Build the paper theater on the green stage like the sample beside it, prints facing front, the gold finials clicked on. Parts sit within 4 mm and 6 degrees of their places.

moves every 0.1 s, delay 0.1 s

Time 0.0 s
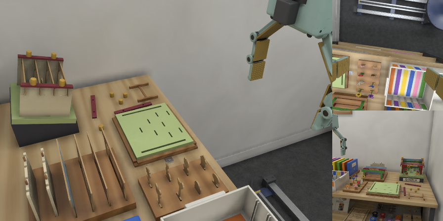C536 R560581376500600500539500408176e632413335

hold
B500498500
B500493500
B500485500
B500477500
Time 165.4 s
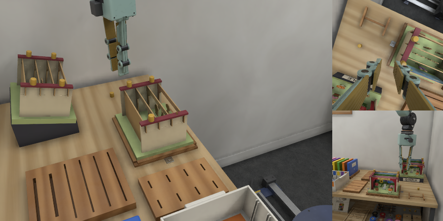C536 R463608466501600498561498421033e547445440

R477519545
R479528540
R485540529
R491547518
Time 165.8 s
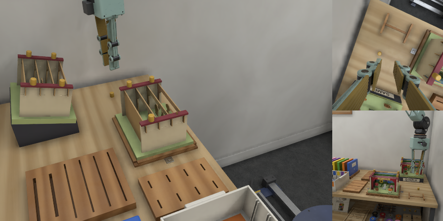C536 R453615485502600498561498421033e541462452

R495549508
R498545501
R500536498
R500526498
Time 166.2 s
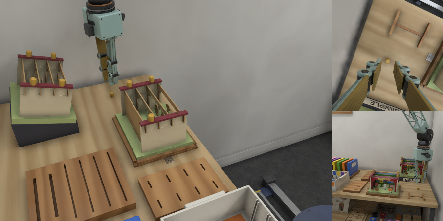C536 R451635490501600499561498421033e536478457

R500512499
hold
R500500500
hold
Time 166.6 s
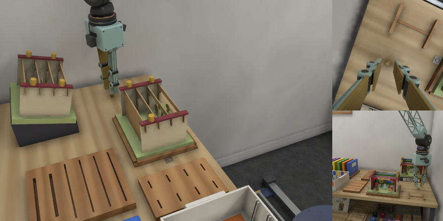C536 R451642490500600500561500421033e534481457

hold
hold
R500507499
R500513499
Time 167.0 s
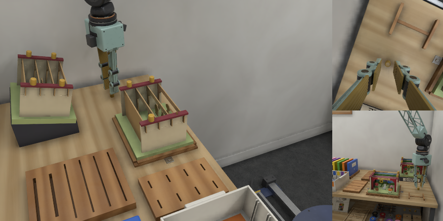C536 R451642490500600500561500421033e534481457

R500515500
R500510501
R500505500
hold
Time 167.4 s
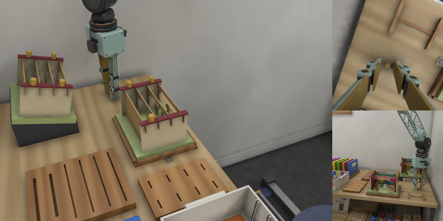C536 R451647490500600500561500421033e533485457

R500500500
R500500500500500500468
R500500500
hold
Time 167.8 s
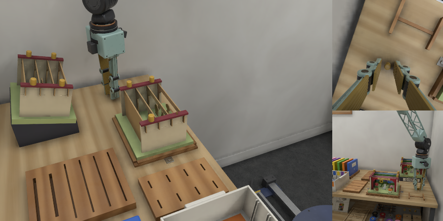C536 R451648490500600500561500421033e533485457

hold
hold
hold
R500499500
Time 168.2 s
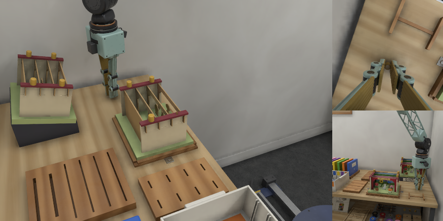C536 R451648490500600500561500421015e533485457

R500492500
R500483500
R500472500
R501465500
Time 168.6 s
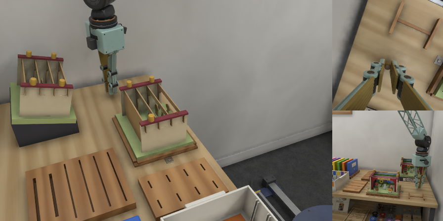C536 R451643490499600500561501421015e534482457

R501456500
R502450498
R507451490
R514455480
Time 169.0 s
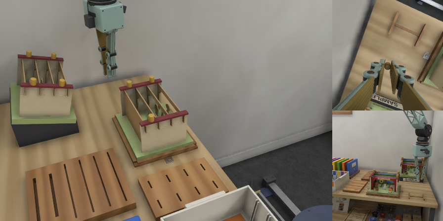C536 R452623489499600500561501421015e539469455

R522465470
R527475463
R530485459
R532491457
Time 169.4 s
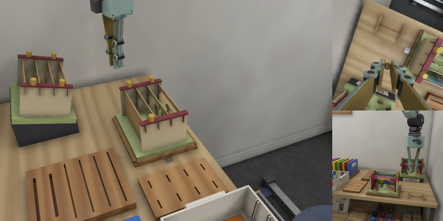C536 R462609475498600501561502421015e546449447

R532494457
R532495457
R532495457
R532496456
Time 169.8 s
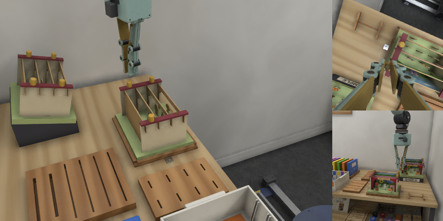C536 R476606457498600501561502421015e553435436

R532496456
R532496457
R533496457
R532497457
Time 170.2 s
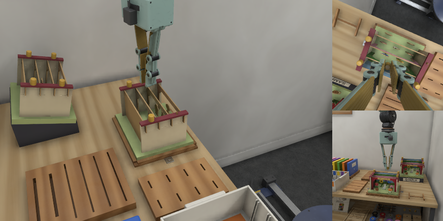C536 R490604438498600501561502421015e559425425

R531501458
R529506460
R523512469
R516516479
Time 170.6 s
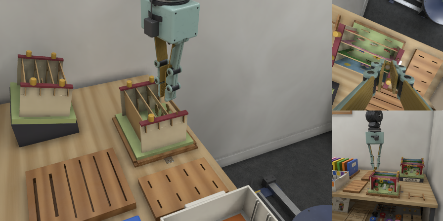C536 R503605421499600501561502421015e563419414

R508517489
R502514496
R500508499
hold
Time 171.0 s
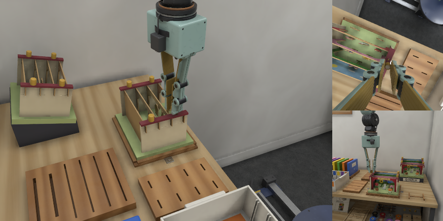C536 R506611416500600500561500421015e560421411

hold
hold
R502501502
R504501504
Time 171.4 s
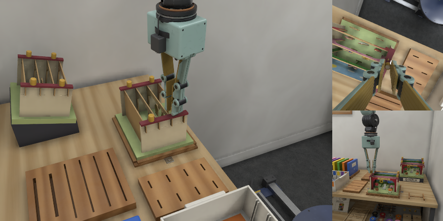C536 R506612416500600500561500421015e559422411

R505500504
R504500503
R503501502
R501502502
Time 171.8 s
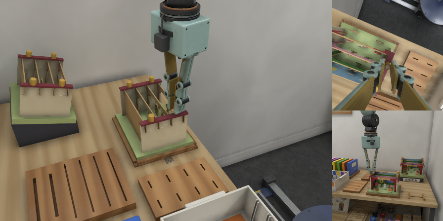C536 R508612418500600500561500421015e560421412

R501503501
R500504500
R500506500
R500506500
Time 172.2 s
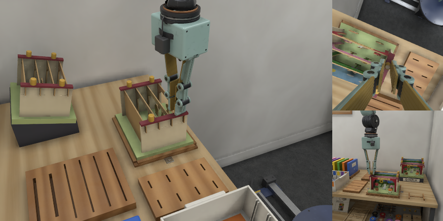C536 R509613418500600500561500421015e559422413

R500507500
R500508500
R500508500
hold
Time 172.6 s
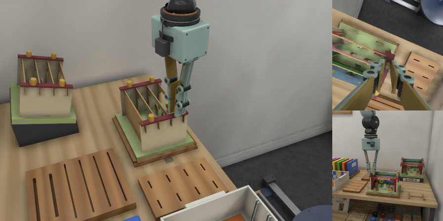C536 R508615418500600500561500421015e558423413

hold
hold
R500502500
R500500500500500500510
R500500500500500500508
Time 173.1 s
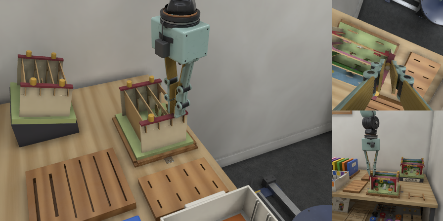C536 R508615418500600500561500421014e558424413

hold
hold
R500499500
R500494500
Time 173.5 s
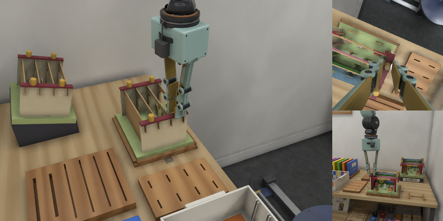C536 R508616418500600500561500421023e558424413

R500489500
R501486500
R501487500
R501493500
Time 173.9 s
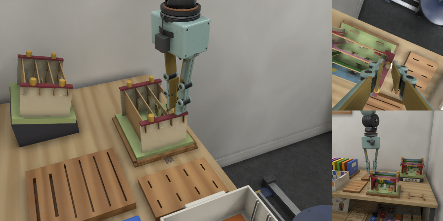C536 R508611418500600500561500421023e561421412

R500498500
hold
R500500500500500500478
hold
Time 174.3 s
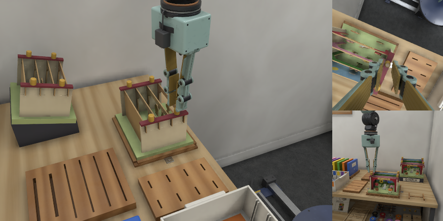C536 R509610418500600500561500421023e562420412

hold
hold
hold
hold
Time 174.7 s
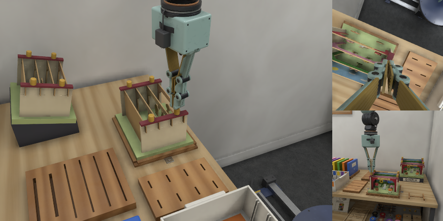C536 R509610418500600500561500421000e562420412

R500501500
R500504500
R500507500
R500508500
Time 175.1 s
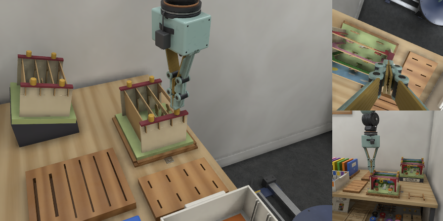C536 R509611418500600500561500421000e561420412

R500507500
R500510500
R500511500
hold
